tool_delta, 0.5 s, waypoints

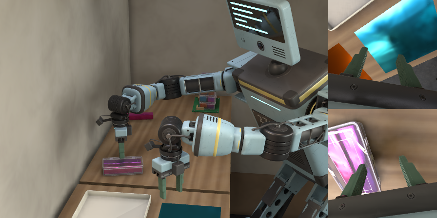R -176 896 1794, 1 100 0, -12 0 99, 62. L 21 792 1310, 1 100 0, 79 -1 61, 55. Base. Camera 950, 0 37 93, 100 0 0

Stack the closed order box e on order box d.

R507456480500500500546 L500500499500500500500 B500500500
